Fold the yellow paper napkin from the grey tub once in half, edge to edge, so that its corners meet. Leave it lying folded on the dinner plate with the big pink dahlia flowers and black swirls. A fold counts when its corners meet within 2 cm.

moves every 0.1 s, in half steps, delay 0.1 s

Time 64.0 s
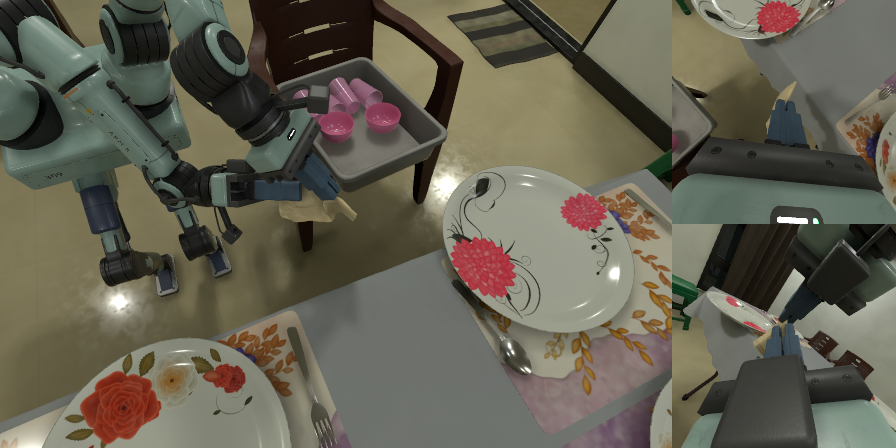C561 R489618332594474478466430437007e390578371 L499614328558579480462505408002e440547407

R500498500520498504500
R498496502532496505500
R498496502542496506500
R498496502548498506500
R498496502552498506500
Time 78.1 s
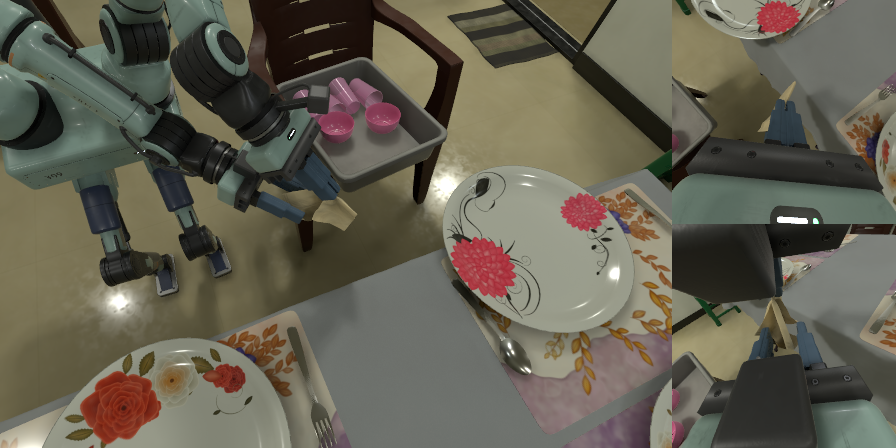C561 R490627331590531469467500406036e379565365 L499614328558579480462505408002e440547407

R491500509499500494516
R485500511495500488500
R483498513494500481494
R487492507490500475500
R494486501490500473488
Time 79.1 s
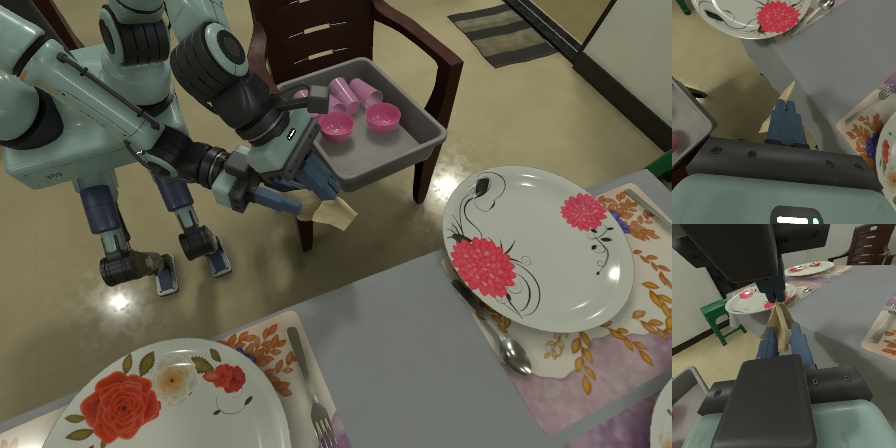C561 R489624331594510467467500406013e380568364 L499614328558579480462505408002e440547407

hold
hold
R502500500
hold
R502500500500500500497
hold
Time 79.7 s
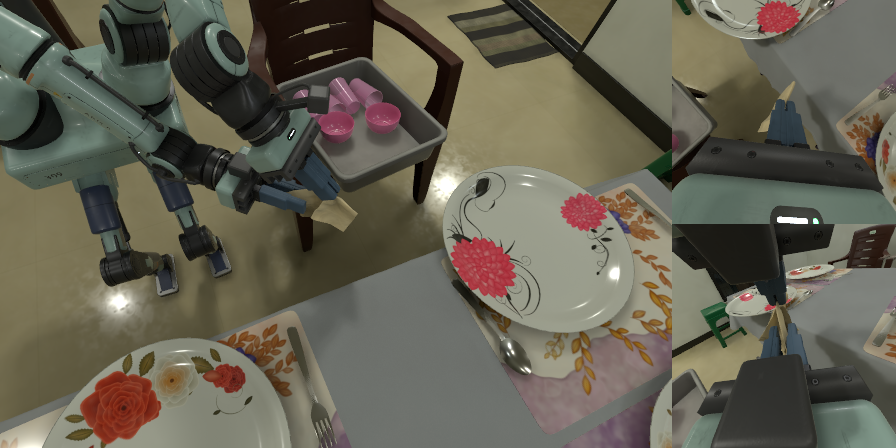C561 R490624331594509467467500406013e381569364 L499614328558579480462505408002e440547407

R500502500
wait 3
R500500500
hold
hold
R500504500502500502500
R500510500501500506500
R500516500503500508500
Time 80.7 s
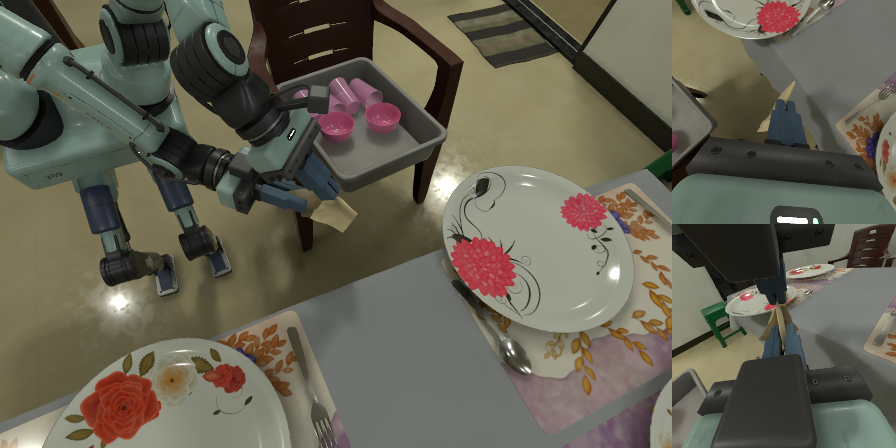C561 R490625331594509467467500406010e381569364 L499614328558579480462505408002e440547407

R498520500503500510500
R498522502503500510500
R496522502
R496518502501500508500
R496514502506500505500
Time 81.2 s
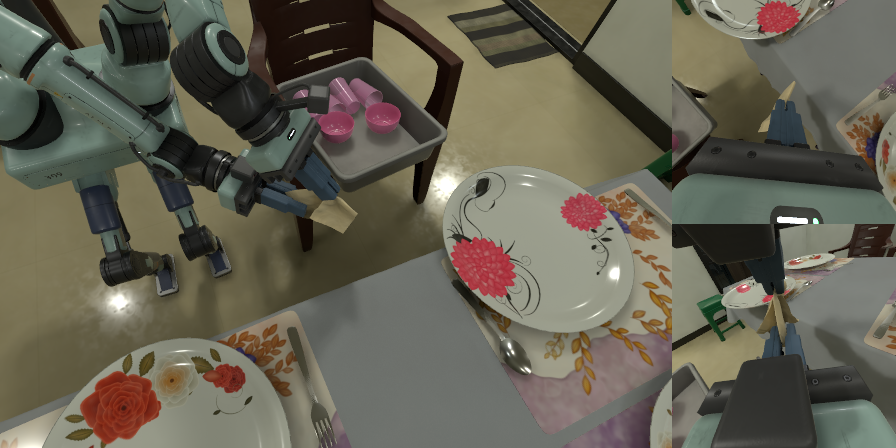C561 R490628331593515467467500406010e381569364 L499614328558579480462505408002e440547407

R496508502524504498500
R498504502547508486500
R498502500578514475500
R500502500601520465500
R500500498620524456500
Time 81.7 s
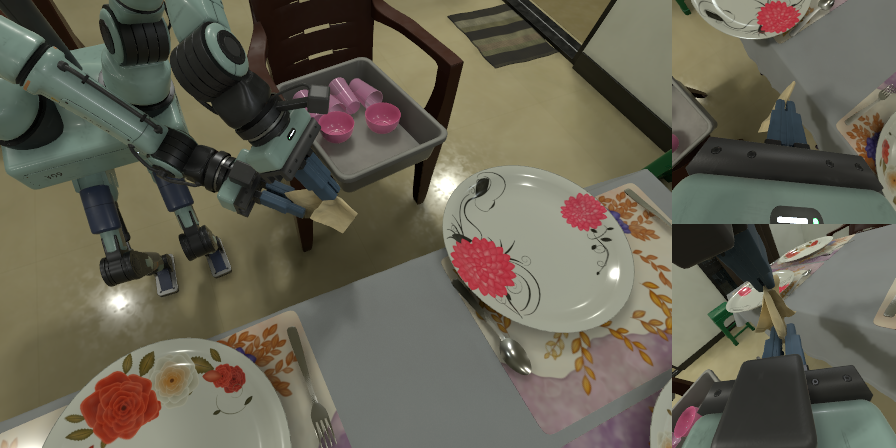C561 R489630332593518468464525410010e380569361 L499614328558579480462505408002e440547407

R500498500631526453500e477522436
R500498498635526451500
R500498500637526450500
R500500500639526450500
R500500500639526450500
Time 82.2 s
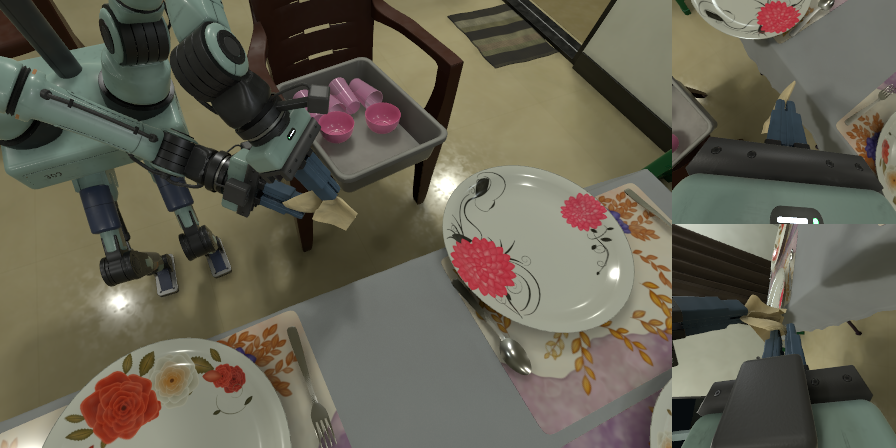C561 R489630332593518467471590468010e376573349 L499614328558579480462505408002e440547407

R500498500637526452500
R500498498633526451500
R500498498622524456500
R500500498606520461500
R500498498575514472500
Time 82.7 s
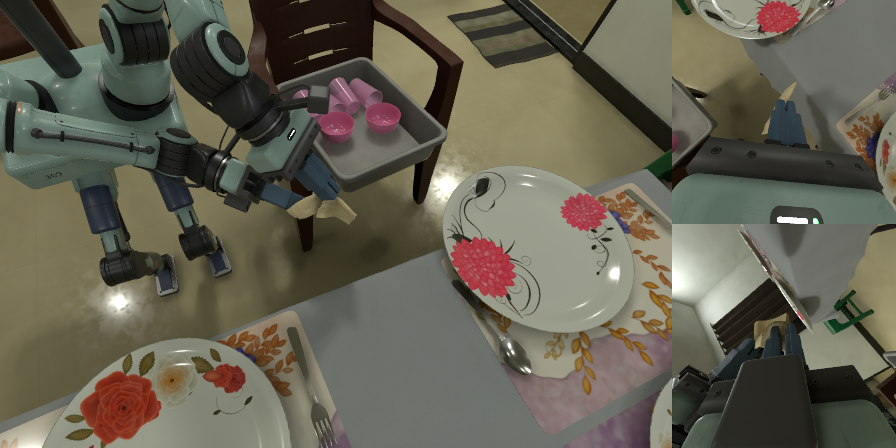C561 R490630332593518467501586551010e371583337 L499615328558579480462505408002e440547407

hold
hold
hold
hold
hold
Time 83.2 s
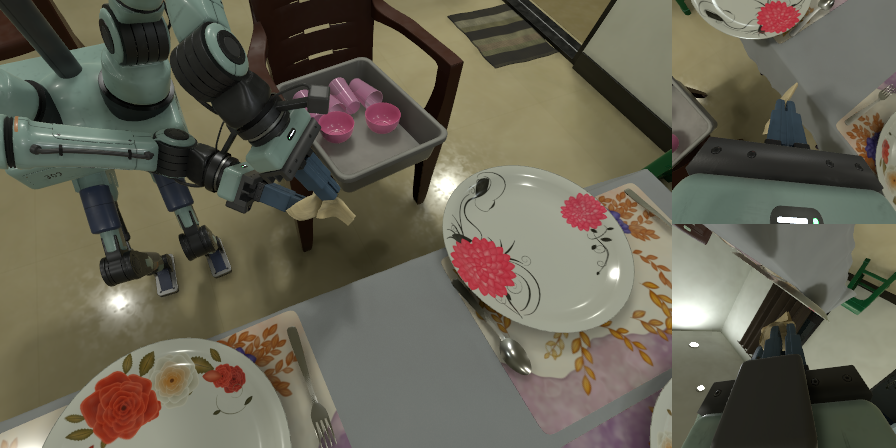C561 R490629331593518467512570571010e369587333 L499614328558579480462505408002e440547407

R495500506500500500513
R489502511500500498500
R479500516
R466498521
R450496520
R442498521494498501500
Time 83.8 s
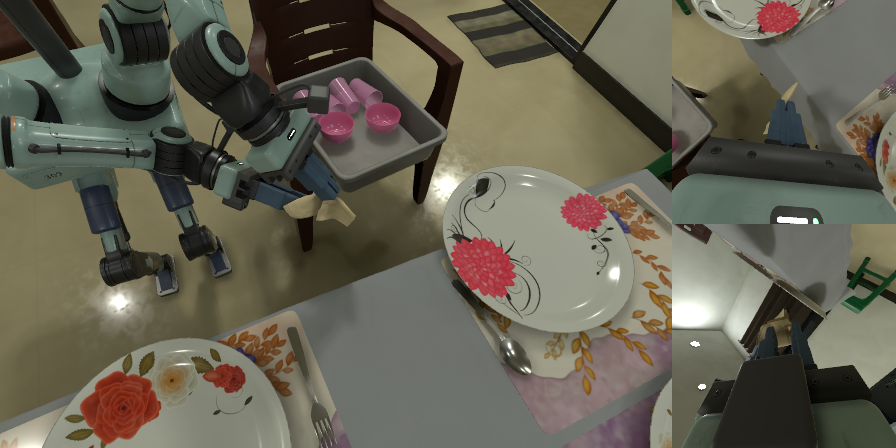C561 R487629333593517467512569571023e368587332 L499614328558579480462505408002e440547407

R453500514469494511500
R471500510438488523500
R488500503403482536500
R496500502380478544500
R498500500365476549500
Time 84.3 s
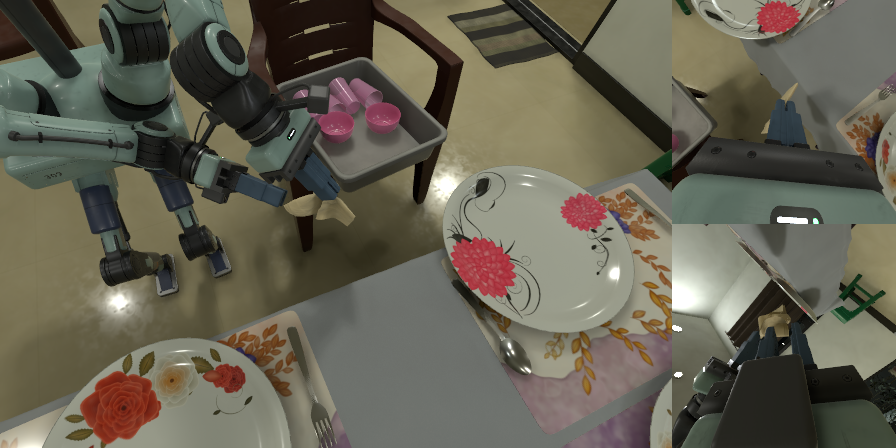C561 R479629336593517468503585553023e365580333 L499614328558579480462505408002e440547407

R498498500359474550500e526440571
R500498500357474552500
R500496498355474552500
R500498498355474552500
R500498498357474550500
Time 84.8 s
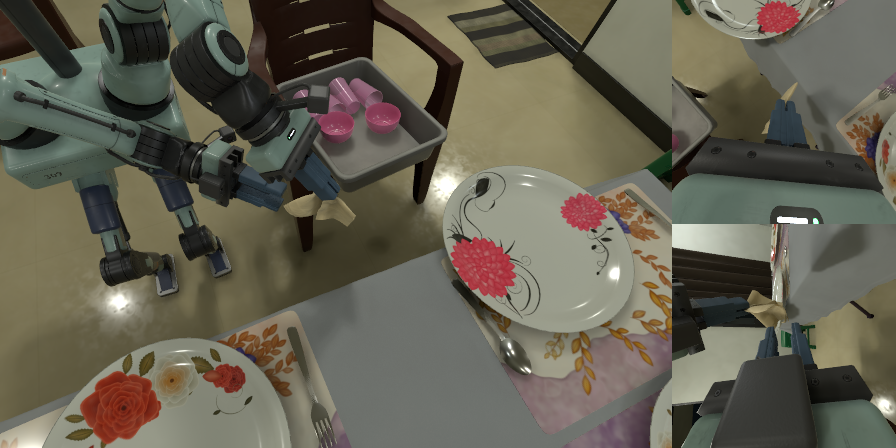C561 R479629336593517468472590467023e369570345 L499614328558579480462505408002e440547407

R500498500363474548500
R500500500376478543500
R500500500398482537500
R500500500423486527500
R500498500450492518500
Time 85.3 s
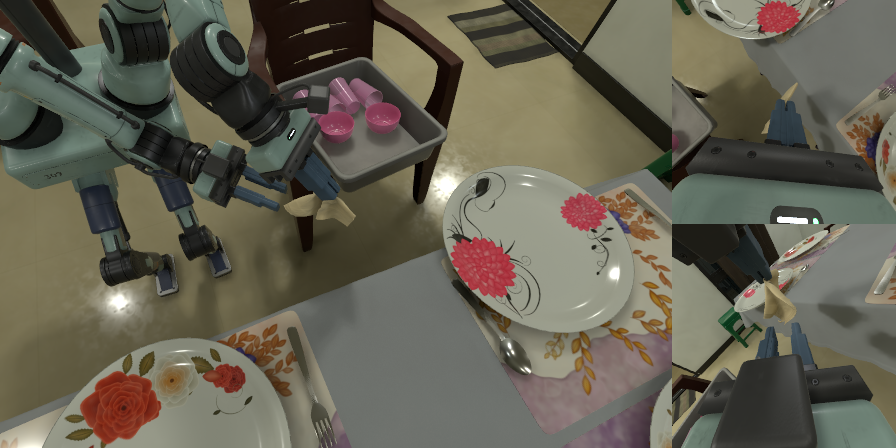C561 R479629336593517468464523409023e374564357 L499614328558579480462505408002e440547407

hold
hold
hold
hold
hold
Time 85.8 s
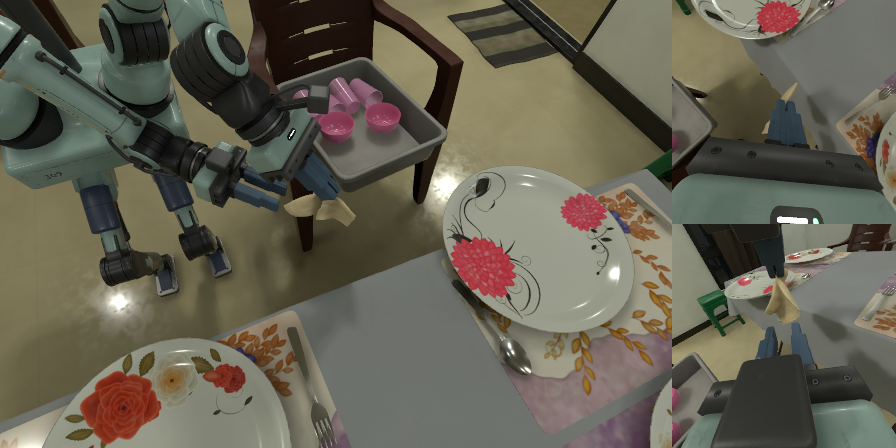C561 R479629336593517467467500406023e375563361 L499614328558579480462505408002e440547407

R484500505 L520494500
R465500511500500500503 L544486502502502498500
R439500513 L576478509502504496500
R419500511500502500516 L599474517505508492500
R405500502500508500500e456462502 L614474532505514488500
R399498489502514500515e454462502 L621478545507520485500
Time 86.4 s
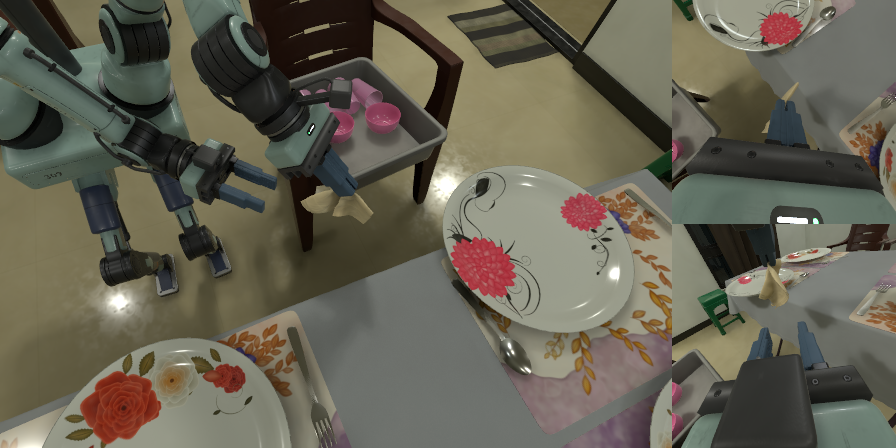C561 R472629337593517467467500406042e372560361 L508612329559578480460506408002e441548406

R395496481502516500500e454464502 L619484559510524483500
R394496475500518500514 L617490566510526483500
R394496471500518500500 L614494572510526483500
R394496469500518500515 L614496572510526483500
R396496469500518500500 L615500568510528483500
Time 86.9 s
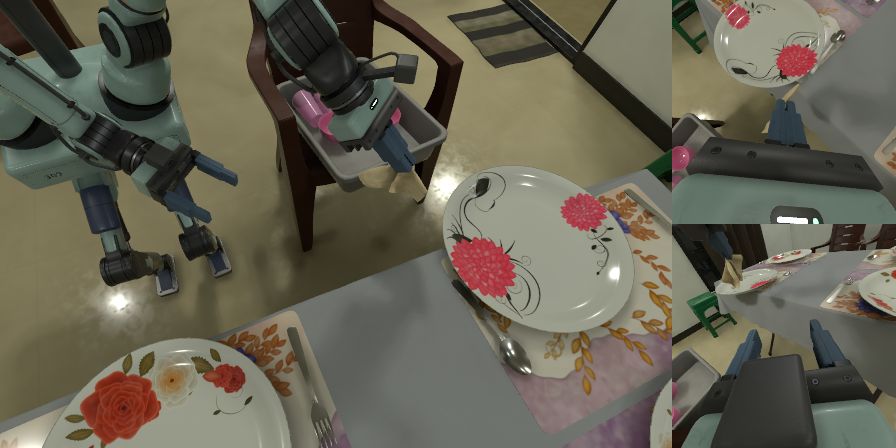C561 R453629334589517459458500409071e363554360 L529609339563574475449515415002e444549408

R396496469500518500508 L619504561510528481500
R408498472500516502500 L623512545512524481500
R424498477500514502500 L626520529512520481500
R451498486 L628528509512516481500e584582485
L627536493512514481500e594602484
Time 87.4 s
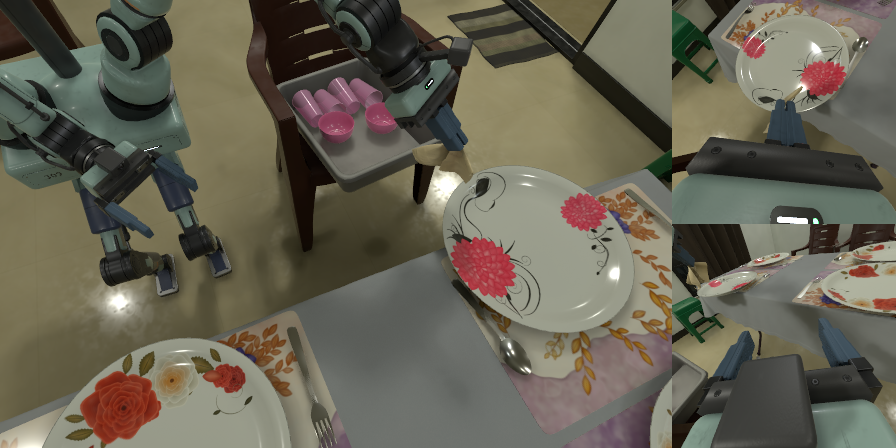C561 R435628329584518449449500414094e354549358 L551610349566568470438527426002e452555409

L628540481512512483500
L624540477512510483500
L611538475509508485500
L588532480507508487500
L556524485
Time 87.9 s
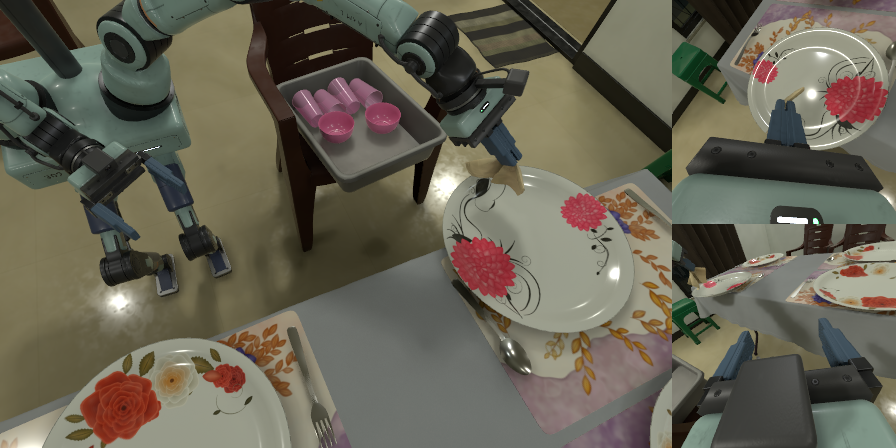C561 R432628328583518448447500415094e352549358 L575617346571564469436539434002e469577403

hold
L512506497
hold
L502500500502500500500
L500500500
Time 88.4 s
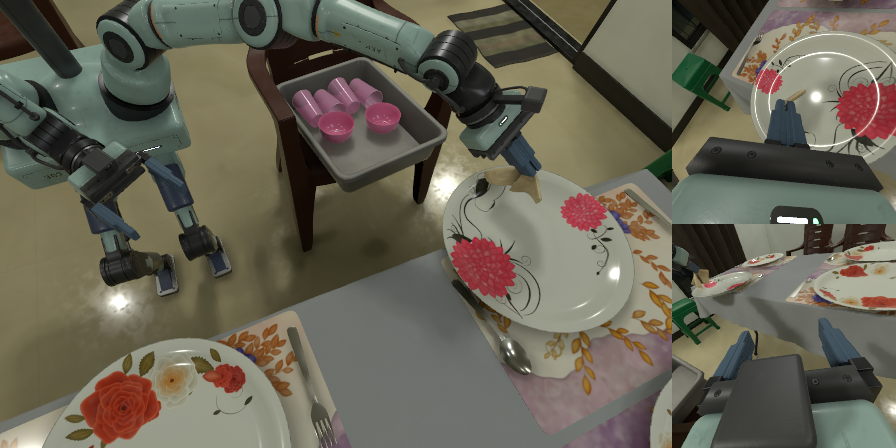C561 R432628328583518448447500415094e352549358 L582620345572561468436542436002e473590398

hold
hold
hold
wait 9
L500502498
L499508492500502498500
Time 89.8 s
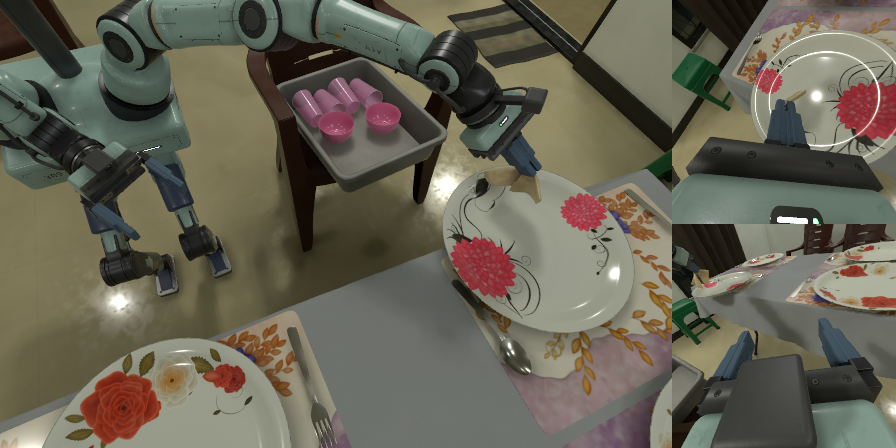C561 R432628328583518448447500415094e352549358 L582620345572562469436543436002e473591398

L497516484502504498500
L494528473504508496500
L493536463505510494500
L490540457505512494500
L488542451503512492500
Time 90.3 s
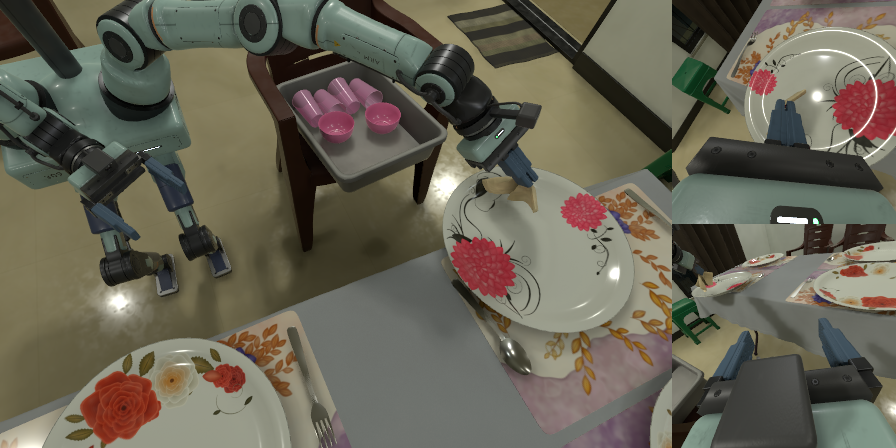C561 R432628328583518448447500415094e352549358 L581624341572561468435545439002e473592397

L488540449503512492500
L489538447501510492500
L489538445499508494500
L487536445495506494500
L487534443492506495500
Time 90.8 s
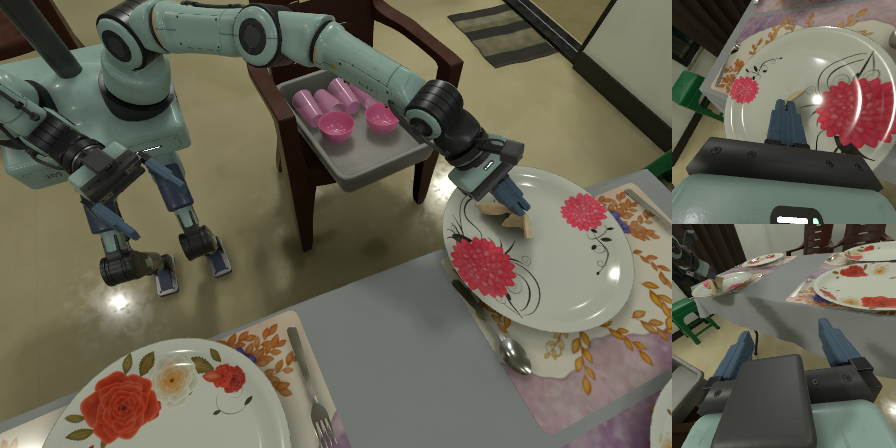C561 R432628328583518448447500415094e352549358 L579631331573558463433549444002e473595394

L487534443488504495500
L487534443488502499500
L487536447486500499500
L488532455486500501500
L489528463488498501500
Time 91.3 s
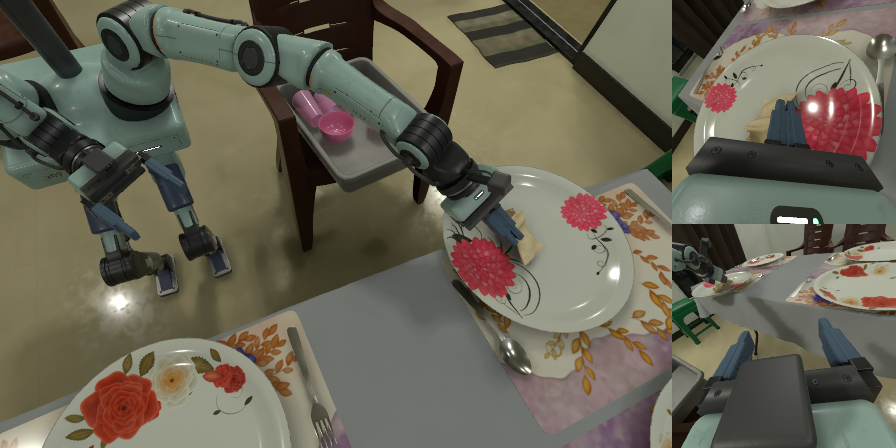C561 R432628328583518448447500415094e352549358 L577638321573554458433546442002e472601389

L494518477
L495510486496500500500
hold
hold
hold
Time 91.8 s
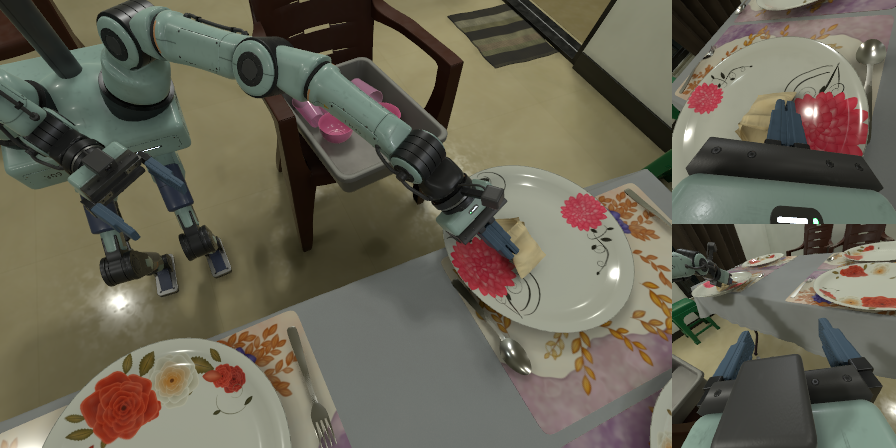C561 R432628328583518448447500415094e352549358 L576641317573552456433543439002e472604386

hold
L500502500500500500510
L500504500500500500520
L500504498
L498502496500500500506
L497496494
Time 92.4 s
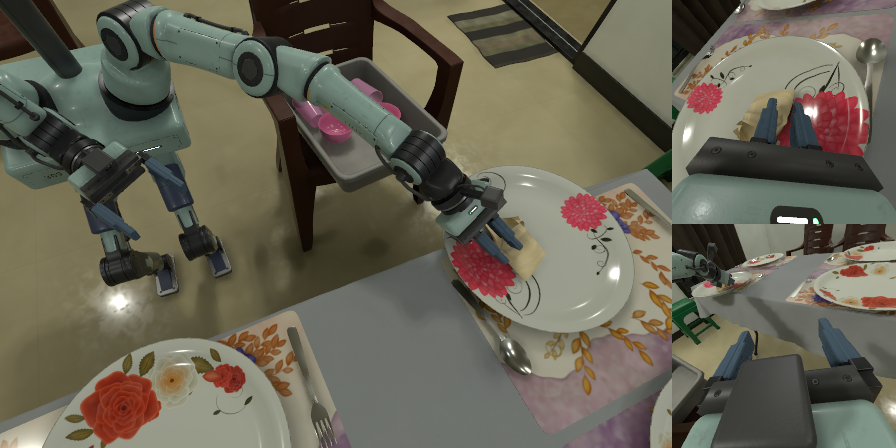C561 R432628328583518448447500415094e352549358 L576641317573552456433543439028e472605386

L495488492
L491478493
L484468497498500500503
L476458502496498502500
L467448507492494505500
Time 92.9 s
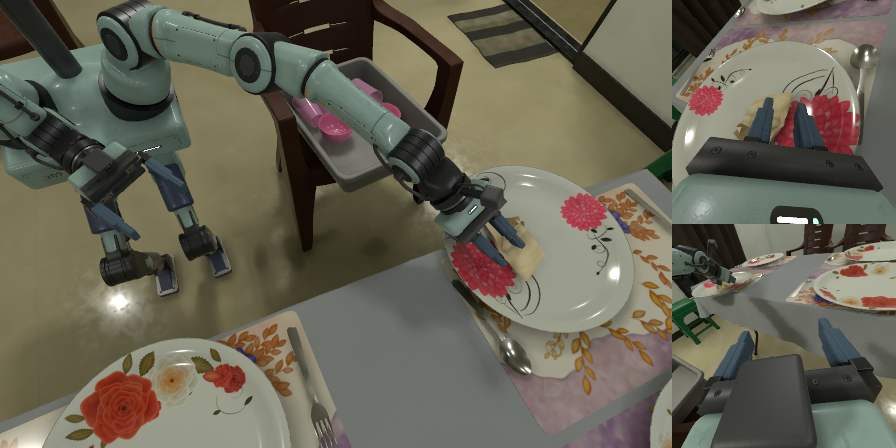C561 R432628328583518448447500415094e352549358 L574638316573551456433543439031e471602386

L463448515485490511500
L458452520477484516500
L458456526470482520500
L457460528468480521503
L462464527470482520500
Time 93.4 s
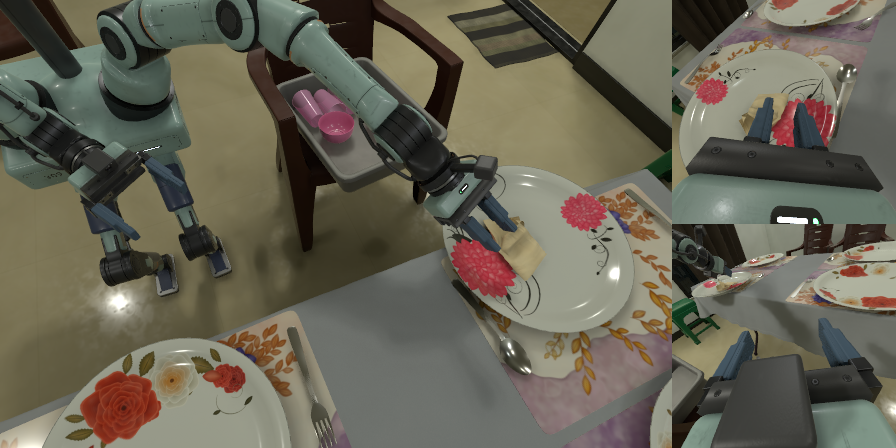C561 R432628328583518448447500415094e352549358 L567629319573551455435530430031e467585390

L468470521475484516500
L479482516
L487490509
hold
hold
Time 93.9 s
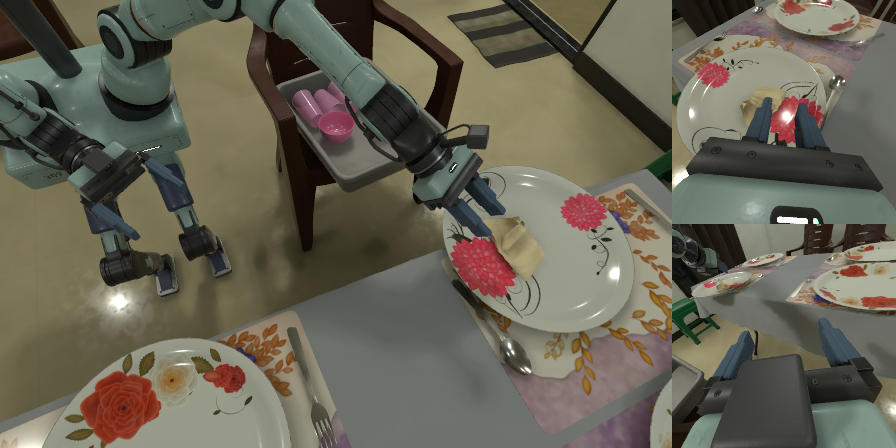C561 R432628328583518448447500415094e352549358 L562624322572551454440515422034e463574393

hold
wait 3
L507506511496494502497
L516514525494488503500
L526524544490480505495
L535532557485476507492
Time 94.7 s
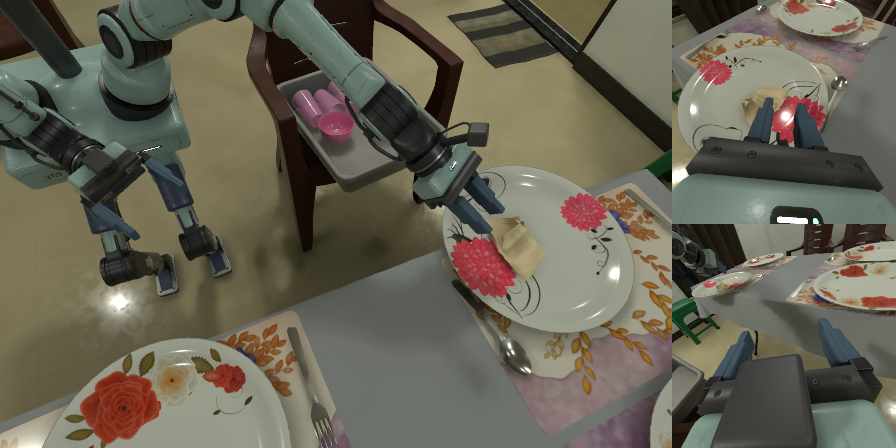C561 R432628328583518448447500415094e352549358 L563625324573551455442513420027e462573393

L542536568483472507500
L546540568481470506500
L553546557486474505500
L555550537488478505500
L553548515
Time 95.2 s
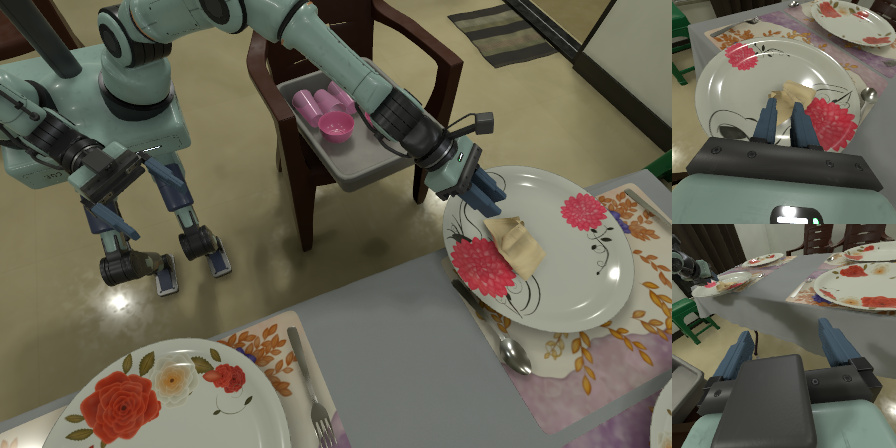C561 R432628328583518448447500415094e352549358 L571632335578550463456502410023e463576391

L546540500496492502497
L533526495498498500497
L518514498500500500497
hold
hold
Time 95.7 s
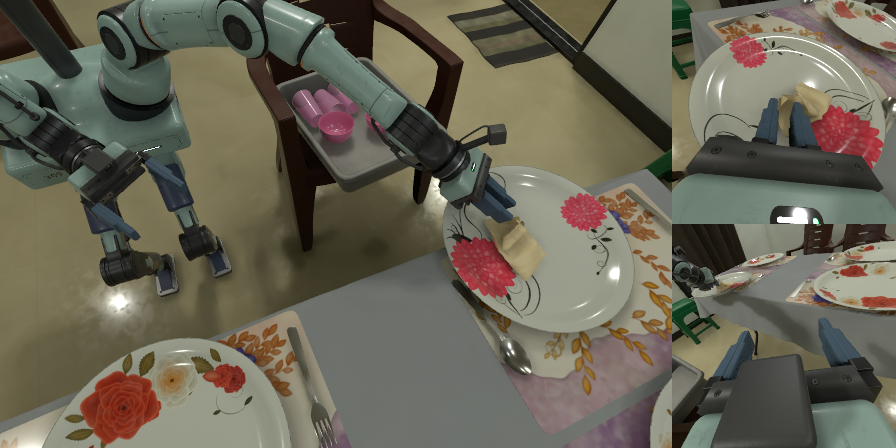C561 R432628328583518448447500415094e352549358 L578639336579550465460499408020e469587391

hold
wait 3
L506504495
L515508491500500498500
L521514488
L525516488
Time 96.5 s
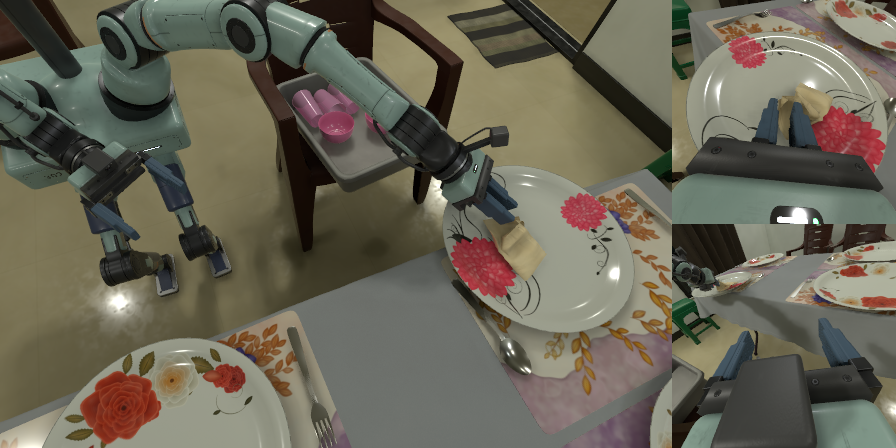C561 R432628328583518448447500415094e352549358 L579639335579550465460500408020e470589391

L525516490
L523514492
L518512496
L514508497
hold
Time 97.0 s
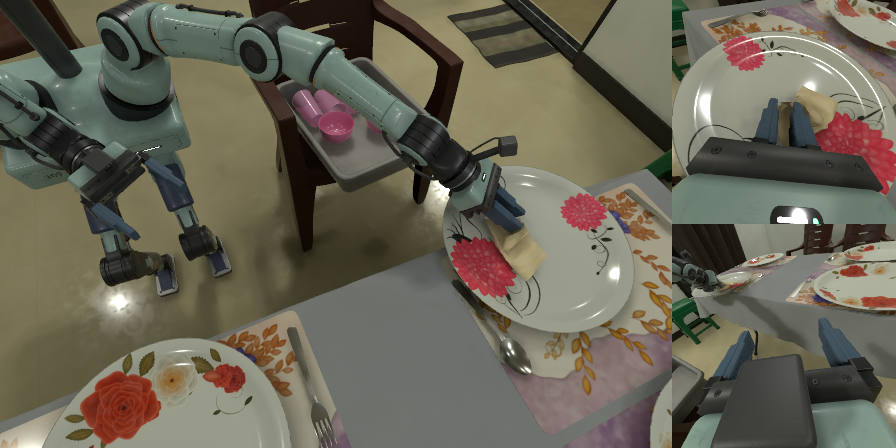C561 R432628328583518448447500415094e352549358 L583642333580550465460500408020e473599391

hold
L502502498
L500502498500500500496
L500500498
hold
